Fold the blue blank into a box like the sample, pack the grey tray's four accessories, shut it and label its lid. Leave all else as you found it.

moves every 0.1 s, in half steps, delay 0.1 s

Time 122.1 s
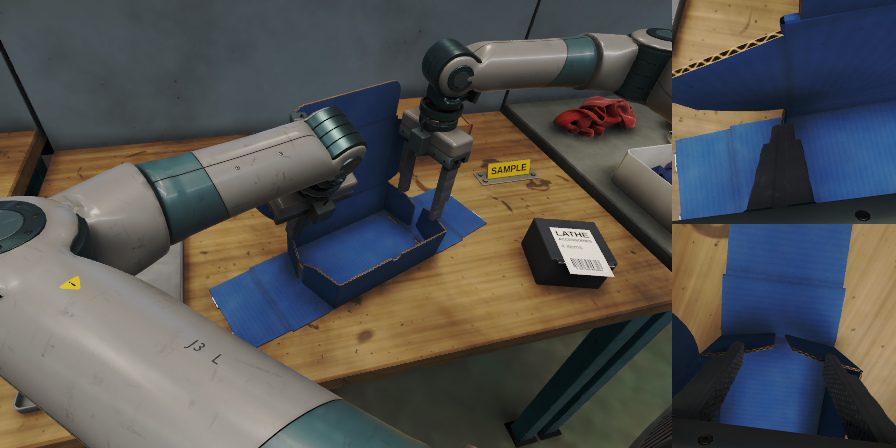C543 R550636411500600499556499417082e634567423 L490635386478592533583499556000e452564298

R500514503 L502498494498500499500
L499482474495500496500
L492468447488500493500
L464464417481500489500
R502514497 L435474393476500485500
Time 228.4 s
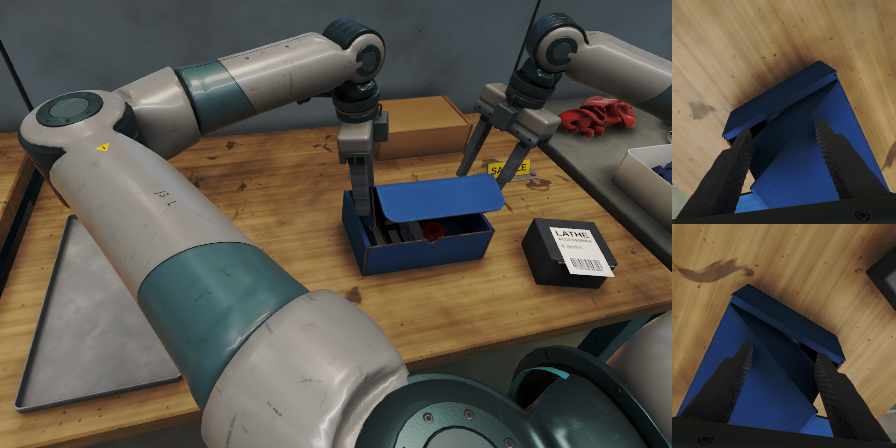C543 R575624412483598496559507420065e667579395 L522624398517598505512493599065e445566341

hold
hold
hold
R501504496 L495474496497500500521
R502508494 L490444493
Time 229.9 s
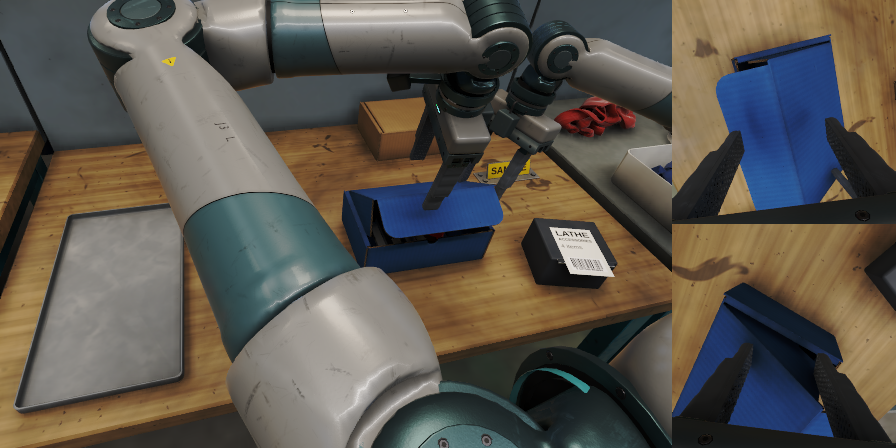C543 R575626411483598496559507420065e667580395 L548607388492594534479465591086e469546357

L512532507506494502500
L502520504503498500500
hold
hold
hold
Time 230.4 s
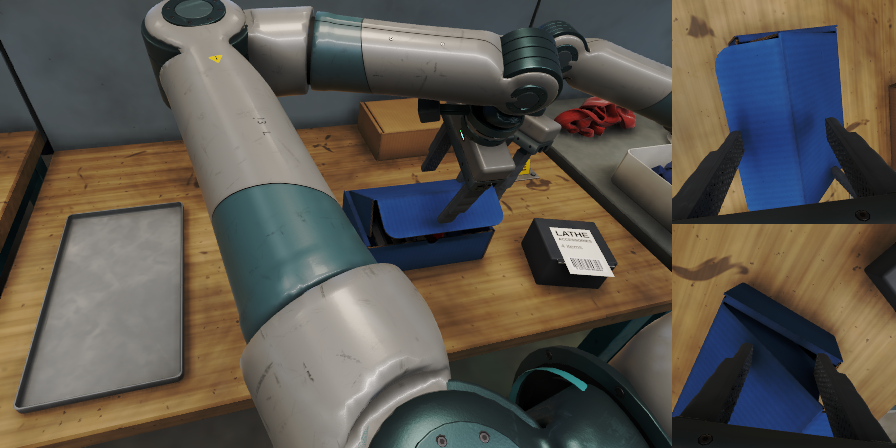C543 R575626411483598496559507420065e667580394 L550612389491593536477462590086e472548359

L498498499
hold
hold
L498498499
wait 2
R500504497 L495516504
R497506498 L494532508
L492540511
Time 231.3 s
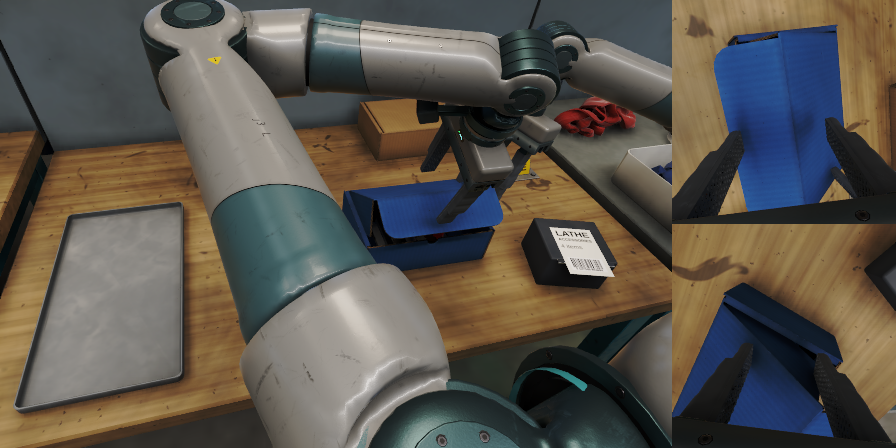C543 R575626410483598496559507420065e667580394 L549613390491593536477463590086e471549359

L493538512
L495528514
L495524514
L494522518
L491524526
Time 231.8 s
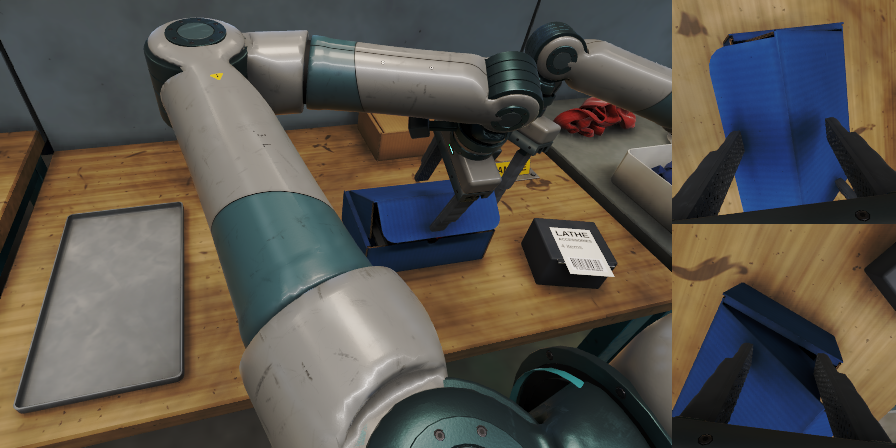C543 R575627410483598496559507420064e667580394 L548620392491593536477463590086e470554359

L490524530
L490524534498498499500
R500504497 L488526536485498497500
R500504497 L490528534473500493500
R499508494 L492532524472500491500
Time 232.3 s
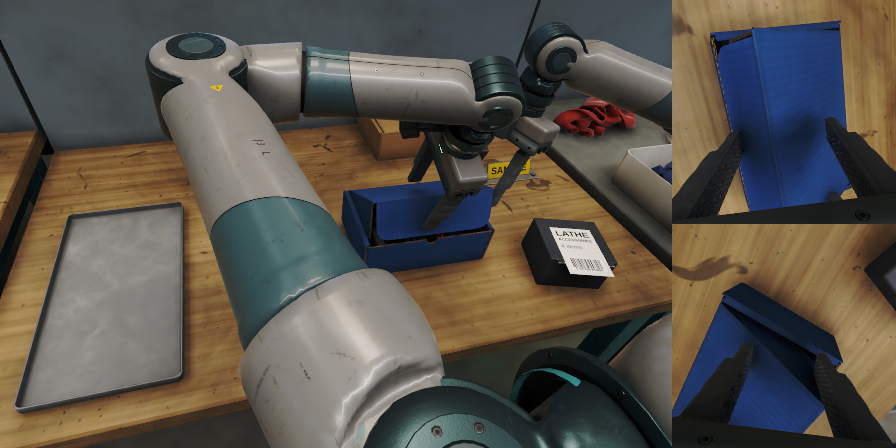C543 R575627410483598496559507420065e667580394 L547625399492595530476469592086e470558359

R500512493 L496532509479500492500
R502514491 L500534497e496522499
R502514491 L500530493494500498500
R500514493 L502522494494500498500
R500514493 L502512494490500497500
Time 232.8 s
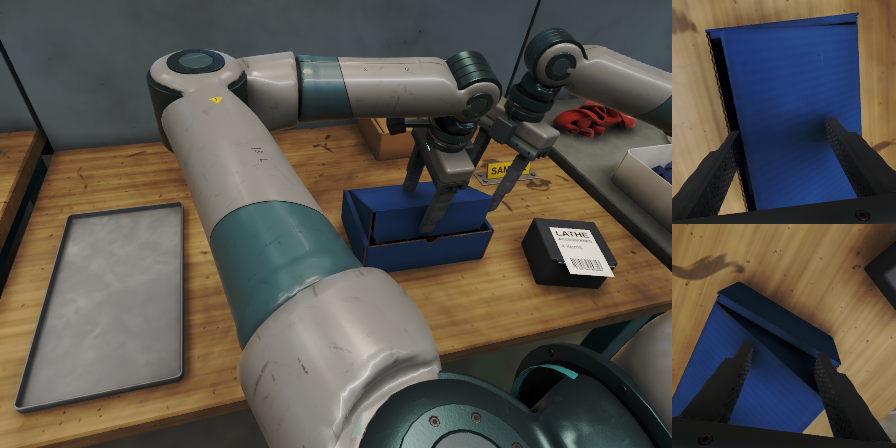C543 R575629409483598496559507420065e668581394 L546631399495598519475480595086e469561359

L504498488488500496500
R501510496 L504490481486500495500
L504488481490500497500
hold
L502494491
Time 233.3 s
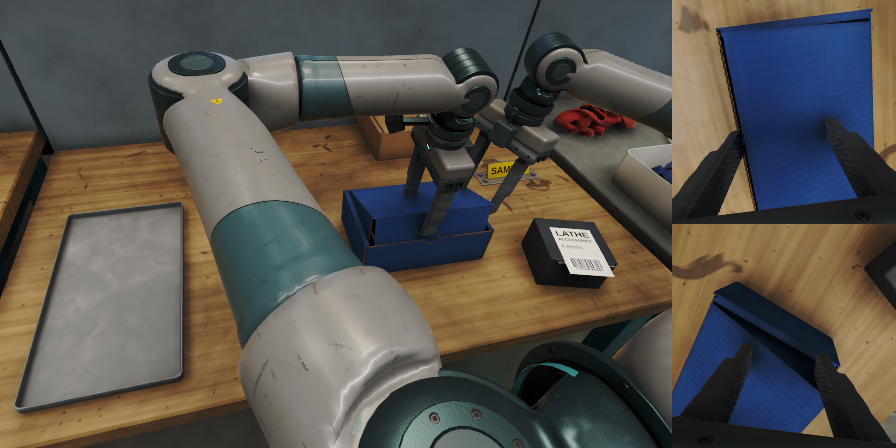C543 R576630409483598497559508420065e668582394 L547630397497599512475487596086e470561359

hold
hold
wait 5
R500506497498502499486 L503500492497500498500
R500504497 L505500486492502497500
R506494499 L503506485485502497500
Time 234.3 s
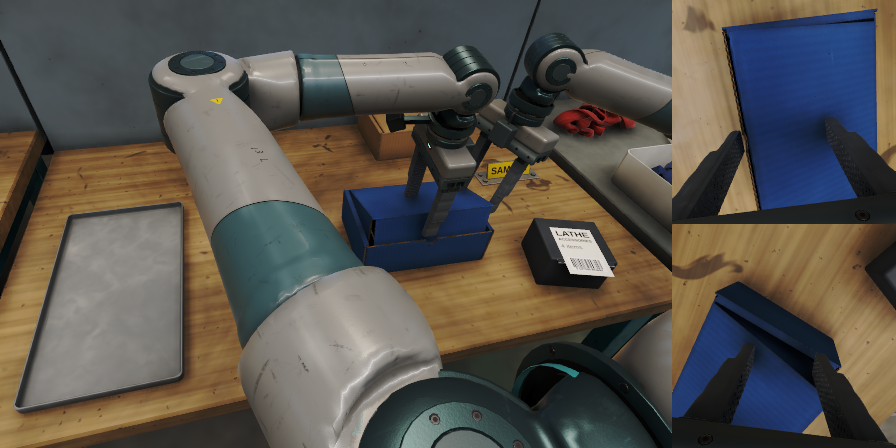C543 R575630409482598497560508420052e668582394 L547630396498599511475489596086e470562359

R512484501 L503510485479502495500
R521464505500506497500 L503518485478500493500
R526448512506510499500 L502522487478500493500
R532446521517518497500 L503524490480500493500
R535452530530528497500 L502524491484500495500
